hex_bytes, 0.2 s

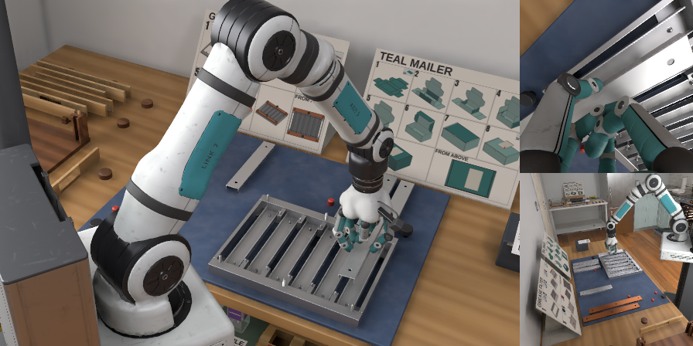R 251 950 1058, 7 100 -3, -90 8 43, 35, tips 0 -21 148, -20 7 92, 15 23 148, -14 23 148, 14 4 120. Base. Camera 1833, 2 59 81, 100 -4 0

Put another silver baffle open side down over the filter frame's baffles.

91B88286F8157FF801E05800800800800800800800800800800800800800800800800800800
